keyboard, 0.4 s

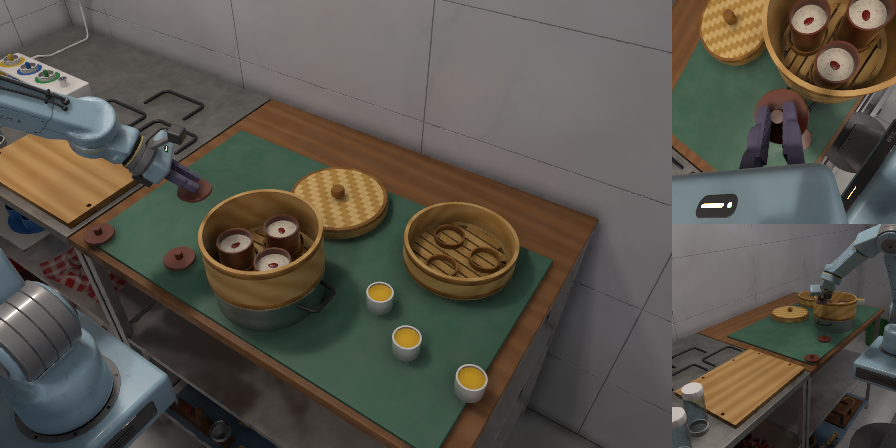R -281 659 829, 71 70 7, 9 1 -100, 14. Camera 865, -2 68 73, 100 3 0

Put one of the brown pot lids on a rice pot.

> d91 r15 s26 e6 x7
